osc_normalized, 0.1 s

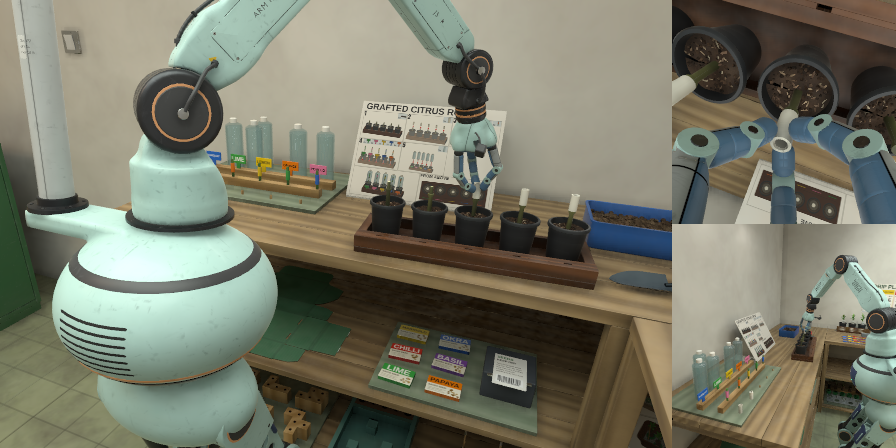R 426 -419 164, 19 -18 -96, 25 96 -13, 11, tips 0 -14 146, 12 6 146, -12 6 146. Base. Camera -594 -481 474, 86 33 -39, 36 -93 2

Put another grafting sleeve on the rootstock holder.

[0.006, -0.003, -0.019, 0.000, 0.000, 0.000, 1.00, 0.000, 0.030, -0.015, -0.042, -0.016, -0.024, 0.048, -0.021, -0.030, 0.000, 0.000, 0.000]
